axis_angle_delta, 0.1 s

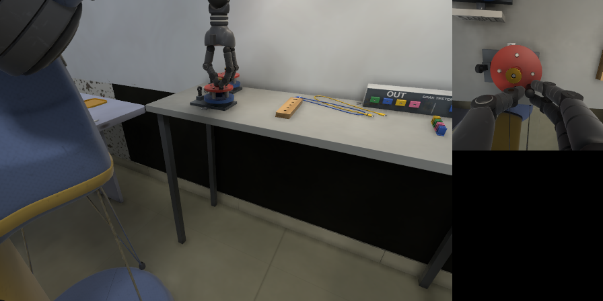R 639 -4 959, -1 1 -100, 25 -97 -1, 8, tips 0 -16 177, 15 16 179, -15 15 179. Base. Camera 30 -637 1152, 62 62 -48, 70 -71 -2

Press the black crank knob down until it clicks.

position: 0.0 0.1 0.2; gripper: 0.0; thumb: 0.0 0.7 -0.4; index: 0.0 -0.7 -0.3; middle: 0.0 -0.6 -0.3
base: 0.0 0.0 0.0
